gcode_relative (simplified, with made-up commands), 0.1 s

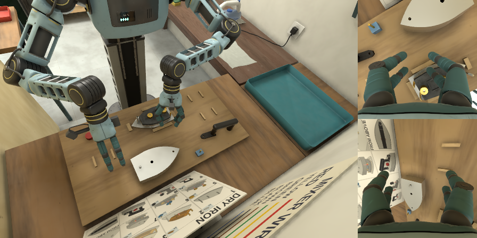R 534 -269 934, 43 -3 -90, -90 -2 -43, 112, tips 19 -64 131, 19 64 131, -19 64 131, -19 -64 131. L 490 -29 903, 35 -17 -92, -47 -88 -2, 40, tips 19 28 131, 19 -28 131, -19 -28 131, -19 28 131. Base. Camera 803 -249 1507, -42 36 -83, 49 86 13

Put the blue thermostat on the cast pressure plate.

T1 G91 G1 X0.0 Y0.0 Z0.0 A0.0 B0.0 C0.0 S111.4
T2 G91 G1 X7.6 Y3.4 Z0.5 A-4.2 B1.6 C8.5 S40.1
